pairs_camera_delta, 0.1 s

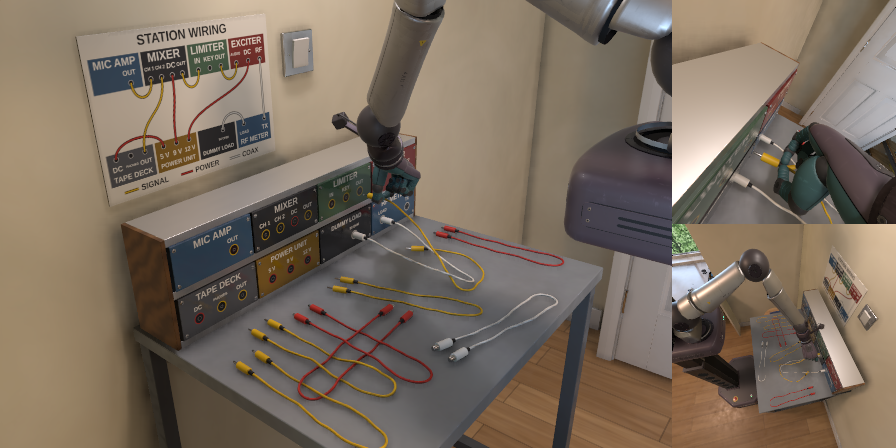R 98 -44 1247, -17 83 53, 62 -33 71, 0, tips 18 38 106, 19 53 108, 6 46 63, -10 43 55, -22 42 50. Base. Camera 594, -3 -91 -41

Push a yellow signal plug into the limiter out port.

thumb thumb_x=+2 thumb_y=+10 thumb_z=-6 index index_x=+2 index_y=-10 index_z=-6 middle middle_x=+0 middle_y=+0 middle_z=+0 ring ring_x=+0 ring_y=+0 ring_z=+0 little little_x=+1 little_y=+0 little_z=+0 | base forward=+0 left=+0 turn_left=+0.0
